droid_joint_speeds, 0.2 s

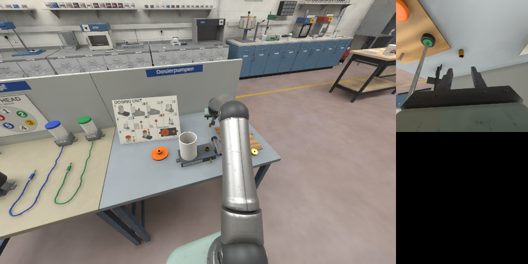R joints 18 53 4 68 -7 25 5, 788 -218 966, 54 -16 -83, 29 96 1, 44. Torso joints 550. Base. Head -17 41. Camera 13 125 1570, 72 -22 -66, -30 -96 0

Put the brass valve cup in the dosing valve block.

[0.00, 0.31, 0.00, -0.20, -0.02, -0.14, -0.04, 0.60, 0.000, 0.000, 0.000, 0.00, 0.00, 0.00]
